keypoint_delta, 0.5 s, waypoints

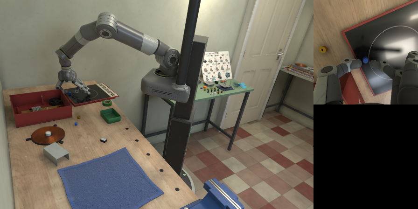R -498 708 1412, 2 99 14, 97 -5 22, 21, tips 0 -23 158, 30 119 162, 0 21 160, -30 124 158. Base. Camera 1615, 5 46 89, 99 -12 0

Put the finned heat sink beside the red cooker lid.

R500481499476502496523499507t500486501i500506495m500513500r500500500 B500500500
